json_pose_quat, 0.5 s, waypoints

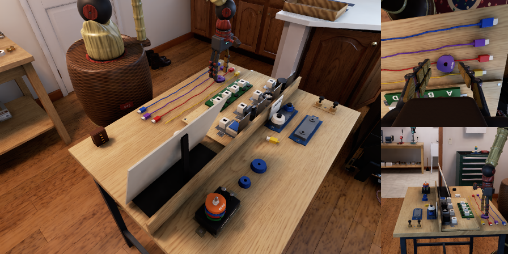R 285 451 45, -1 -1 -100, -25 97 -1, 72. Base. Camera 1081 -153 612, -64 35 -68, 49 87 -1
{"arm": {"position": [0.285, 0.451, 0.045], "rotation": [0.003, 0.124, -0.992, 0.004], "gripper": 0.072}, "base": [0.000, 0.000, 0.000]}

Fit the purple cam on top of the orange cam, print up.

{"arm": {"position": [0.285, 0.455, 0.022], "rotation": [0.004, 0.131, -0.991, 0.005]}}
